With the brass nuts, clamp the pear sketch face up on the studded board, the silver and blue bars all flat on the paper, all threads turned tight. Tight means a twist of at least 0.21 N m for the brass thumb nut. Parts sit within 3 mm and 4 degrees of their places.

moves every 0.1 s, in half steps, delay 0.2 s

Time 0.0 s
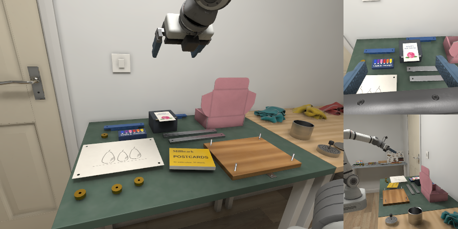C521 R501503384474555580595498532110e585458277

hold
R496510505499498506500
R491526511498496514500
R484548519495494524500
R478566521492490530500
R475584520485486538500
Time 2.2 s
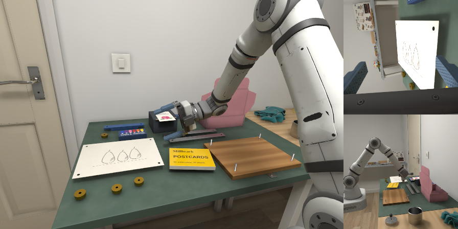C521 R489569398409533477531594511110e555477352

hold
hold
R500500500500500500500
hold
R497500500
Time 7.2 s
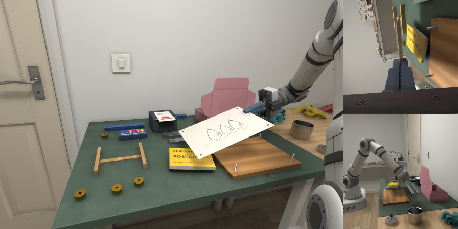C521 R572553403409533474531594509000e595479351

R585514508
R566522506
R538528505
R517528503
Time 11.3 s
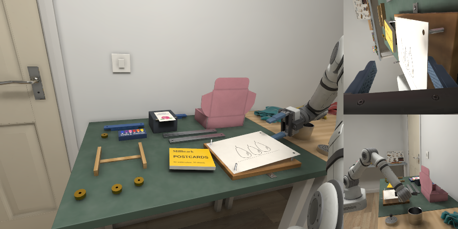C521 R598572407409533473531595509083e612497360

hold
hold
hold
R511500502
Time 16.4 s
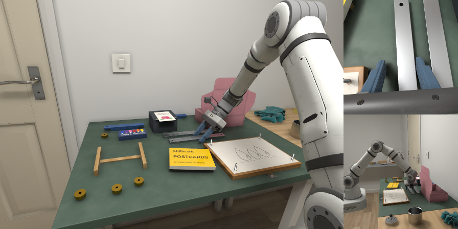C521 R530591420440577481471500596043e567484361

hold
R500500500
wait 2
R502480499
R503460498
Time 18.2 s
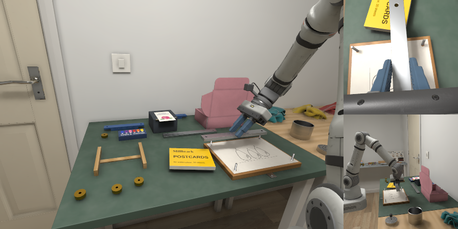C521 R560571392439577483473501596027e579465334

R563510434500498500500
R549514449
R529522469500498500500
R513528488
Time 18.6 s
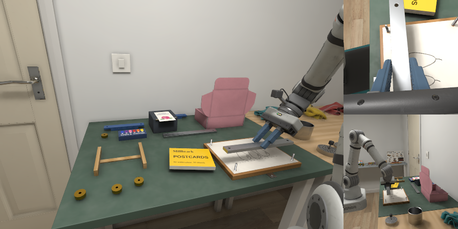C521 R575572376439577483473500596027e584463326

R505520496
hold
hold
hold
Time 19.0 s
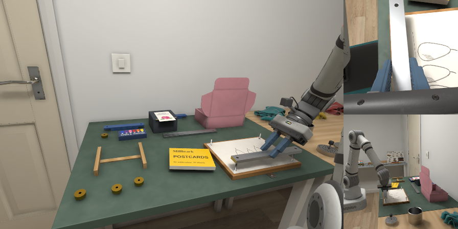C521 R579577372439577482472500596027e586464327

hold
R500502500
R500508500
R500510500
R500510500
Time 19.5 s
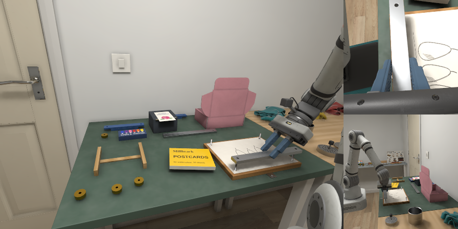C521 R579577372439578482472500596027e586464327

R500510500
R500510500
R500510500
R500510500
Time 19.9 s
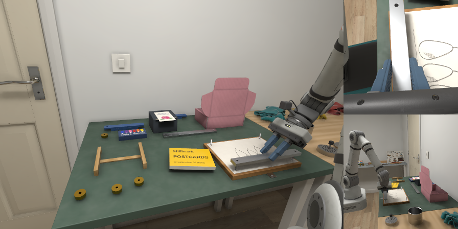C521 R579580372439578482472500596027e587464328

R500510500
R500508500
R500508500
R500510500
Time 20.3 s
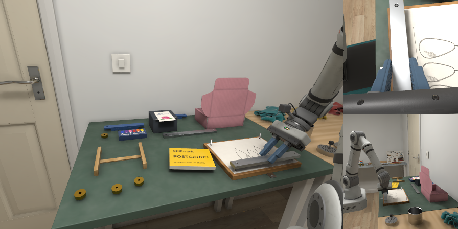C521 R579582372439577482472500596027e588465330

R500510500
R499510498
R499510498
R500508500
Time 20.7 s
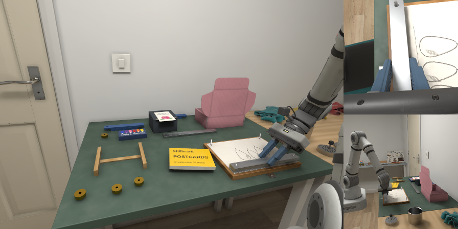C521 R579584372439578482472500596027e589466332

R501504502
hold
hold
R500502500500500500519
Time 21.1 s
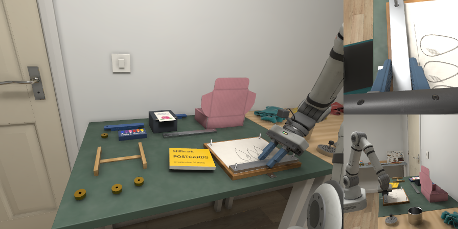C521 R579586372439577482472500596027e589467333

hold
hold
hold
hold
hold
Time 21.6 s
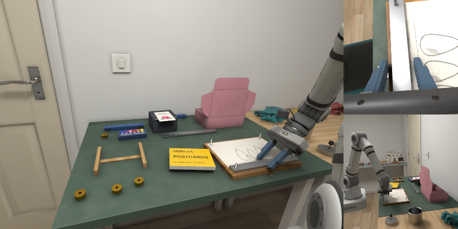C521 R579586372439577482472500596045e589467333

R500490500
R500472500
R496458505502506499504
R488454514505520496500
R478462528509536496510
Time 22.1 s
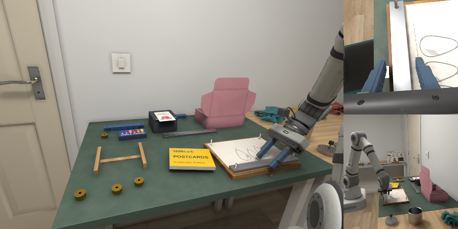C521 R579584372439577482472500596046e589466331

R472474543512548493500
R471486556514556492506
R472490560514560495500
R474488563513564498507
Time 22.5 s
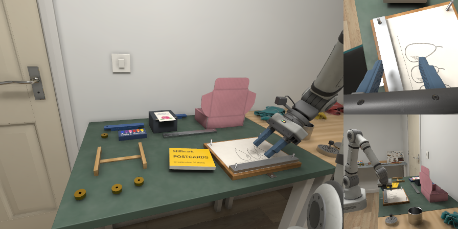C521 R575576378440580501495495600056e583461321

R478486568513564498500
R476486569512566499506
R473488569509568499500
R472492563504570499506
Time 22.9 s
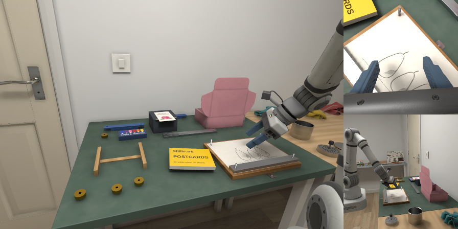C521 R570574391451580534539486591069e576458313

R470500554499572498500
R473504547497570500504
R473504542499562498500
R473506534499556498500
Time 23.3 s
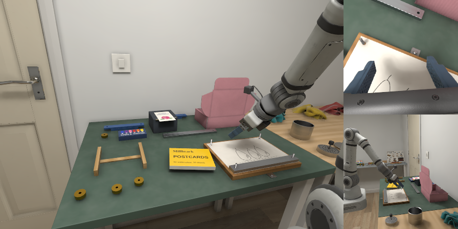C521 R564572404475579555578483560081e571457310

R475502530502548499500
R475496530507542500500
R476492532511540502500
R472494533512544503500
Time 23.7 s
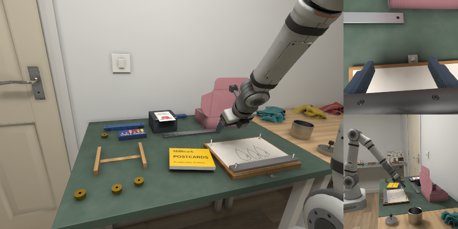C521 R559574412501580560596482523085e566458315

R465496533512558506500
R458500531511570509500
R455504520508574511500
R459506512505576511500
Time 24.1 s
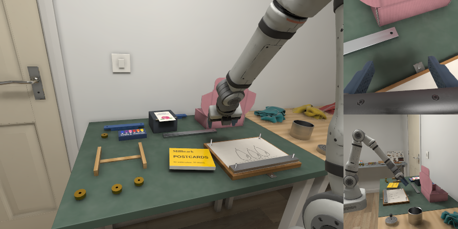C521 R553572419521575563598484487085e559460321

R460504509504574509500
R458504511503572508500
R458500511503572508500
R461500511505568506500
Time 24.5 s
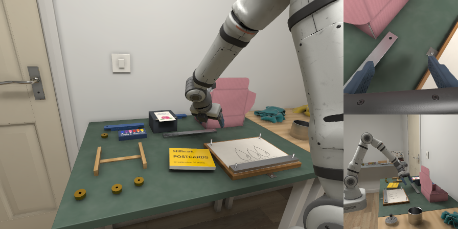C521 R544573422546575548577493437085e548467333

R467504512506558505500
R477510512505542504500
R491520511501524502500
R500522507500510500500
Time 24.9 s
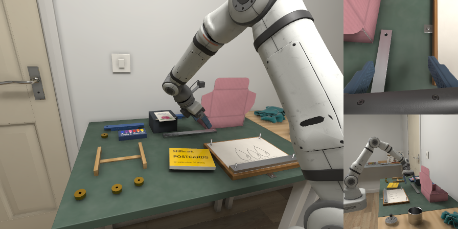C521 R536573424560576524538499408085e538476345

R502514503
hold
hold
hold
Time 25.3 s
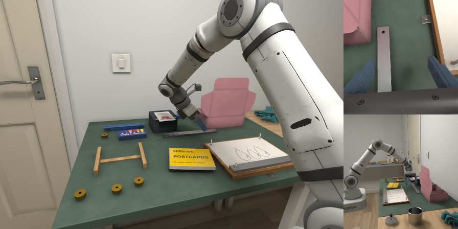C521 R534577426562576517527500404085e536481349

R500514507
R501532514
R500546517
R498548514
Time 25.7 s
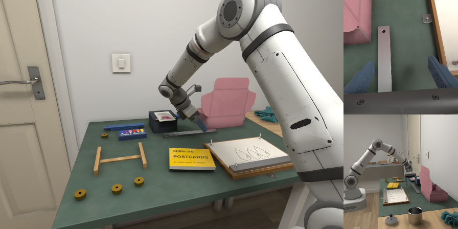C521 R534579427562576518528500404085e535481350

R498542507
R498534501
R500518500
R500504500
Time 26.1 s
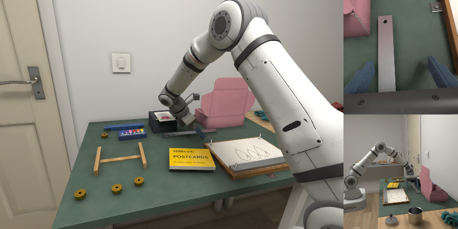C521 R534589429562576517528499404085e533486355

hold
R502500499501500502460
R500500500501500502460
R500500500500500500460
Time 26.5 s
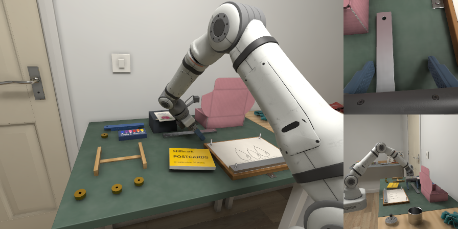C521 R534590429562576518528500404085e533488356

R499500498500500500460
R499500498500500500460
R502498499500500500460
R500498500500500500460
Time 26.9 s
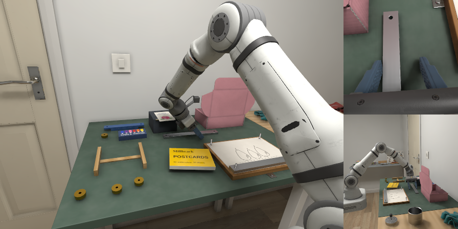C521 R534590429562576518528500404054e533487356

R502500499500500500460
R500500500
R500500500
hold
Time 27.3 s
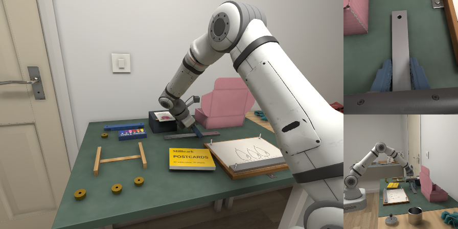C521 R534590429562576518527500404028e533487356

hold
R500482500
R500464497
R503444490
R510436480
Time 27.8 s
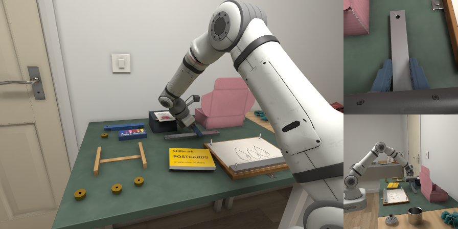C521 R534588429562576518528500404027e533487355

R528436474
R553446471497502500500
R578466471
R593484472499500498500
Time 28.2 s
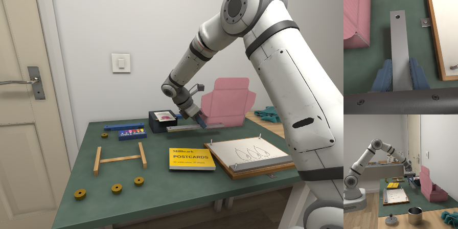C521 R538576425562576518528500404027e537479349

R599492470499498498500
R599494470
R595494470
R589496472
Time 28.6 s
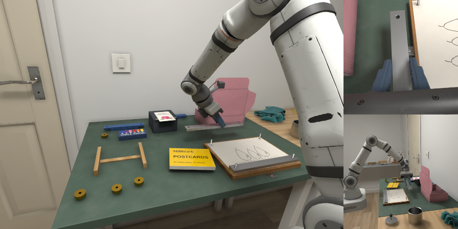C521 R558572419562576517528499404027e547472342

R574502476503500500500
R559510482
R532518489
R512524496
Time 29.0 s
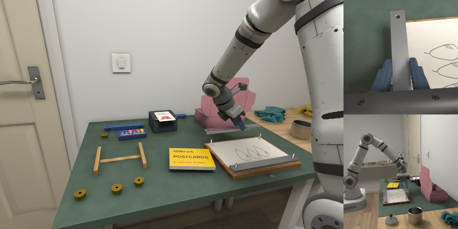C521 R575573413562576518528500404027e556467336

R502516499
hold
hold
hold
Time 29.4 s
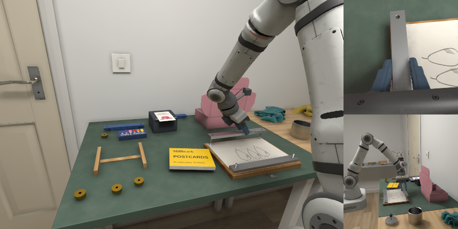C521 R578576413562576518528500404027e557467337

R498500501
R498504501
R497508500
R497510500
R499510498
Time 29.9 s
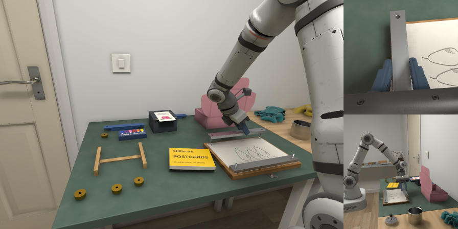C521 R578577413562576518528500404027e557467338

R500508500
R500508500
R500510500
R500510500
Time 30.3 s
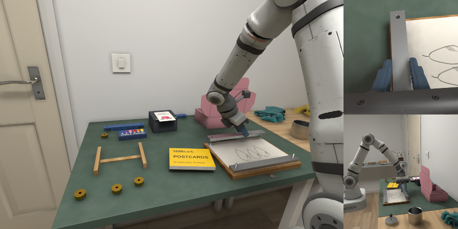C521 R578579413562576518528500404027e557468339

R500510500
R499510498
R499510498
R500508500
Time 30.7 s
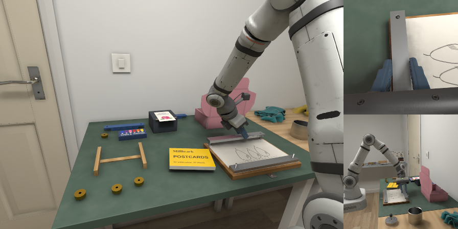C521 R578581413562576518528500404027e556469341

R500508500
R500510500
R500510500
R500508500
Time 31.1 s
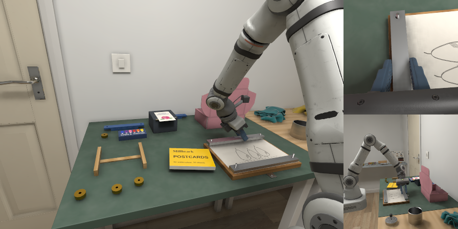C521 R578584413562576518528500404027e556470342

R499504498
hold
hold
R500498500
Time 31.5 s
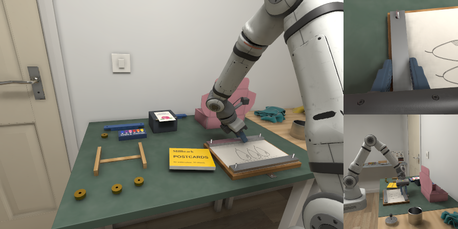C521 R578585413562576518528500404027e556471343

hold
hold
hold
R500500500500500500519
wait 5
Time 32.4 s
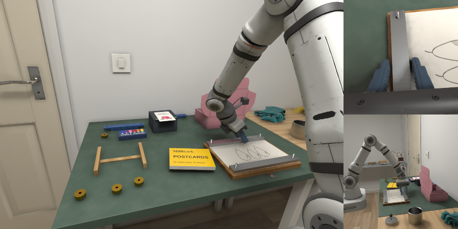C521 R578585413562576518528500404039e556471343

R500498500
R499484498
R497466500500502500500
R479452498500504500500
R453448497500510500503
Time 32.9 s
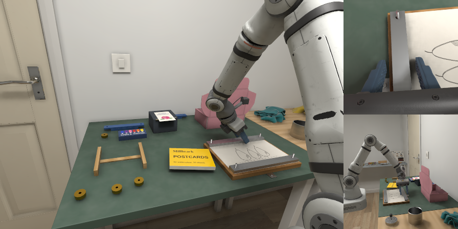C521 R578584413562576518528500404046e556470342

R427456491500526500500
R407468488500544500504
R399480484499560498500
R401488483499568498500
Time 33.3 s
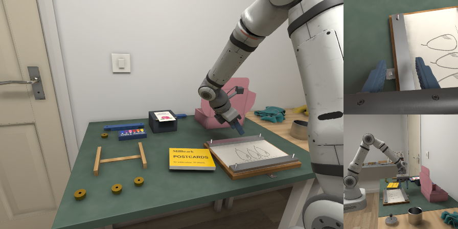C521 R569574412564576512519500402048e553468339

R405494482499572498500
R404496484499574498503
R403498486499574498500
R403498489500574500500
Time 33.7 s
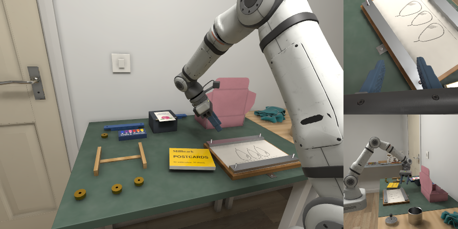C521 R548571408563576482473500404050e543477348

R402498495500572500500
R401498500497572500500
R400498506497574500500
R401498513497574500503
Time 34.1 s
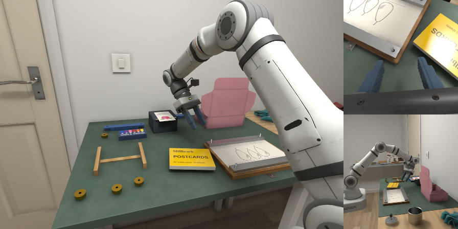C521 R527570406546575453428500430053e536488358

R401498517498574501500
R400500523498574501500
R402498529498574501500
R403498534498574501500
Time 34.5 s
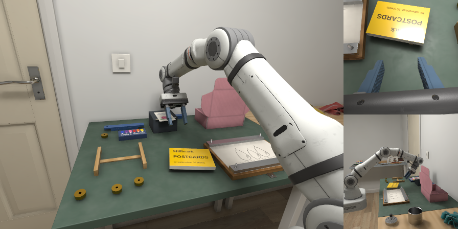C521 R505569409516574435403500475054e533499367

R406498541498574501500
R407496546498574501500
R409498552498572501500
R411498555498572501500
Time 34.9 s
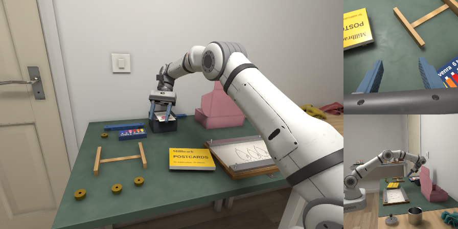C521 R485568415482573434404500527056e533506371

R414500558501574502500
R415500560501574502500
R413504561500570503500
R410510563500564503500
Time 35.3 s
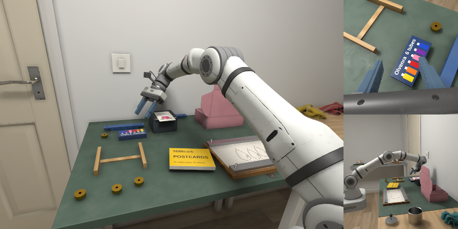C521 R465568426452573451429500571056e532508372

R418518555501548502500
R432524542500530500500
R454532526500516500500
R477536512
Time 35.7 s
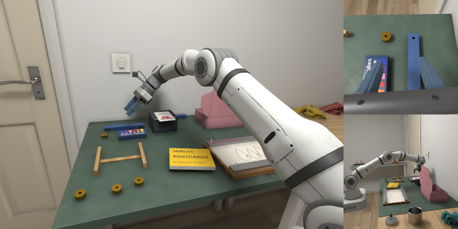C521 R447569438435572475465500594056e527510371

R492522503
hold
R500502500
hold
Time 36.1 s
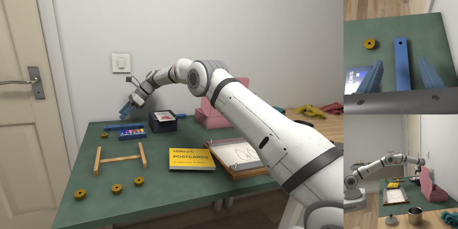C521 R440575441433572480471500596056e524517373

hold
hold
R500516500
R499534498
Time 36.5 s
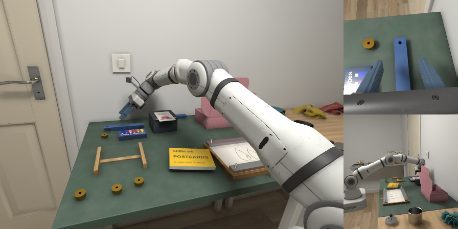C521 R440576441433572480472500596056e524517373

R498548497
R499548498
R499542498
R500534500
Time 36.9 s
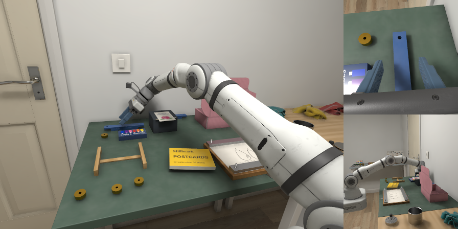C521 R440583441433572480472500596056e523519374

R500518500
hold
hold
R500500500500500500460
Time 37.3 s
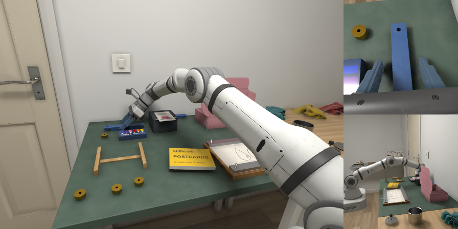C521 R440589441433572480472500596056e522522375

R500500500500500500460
R502500499500500500460
R502498499500500500460
R500498500500500500464
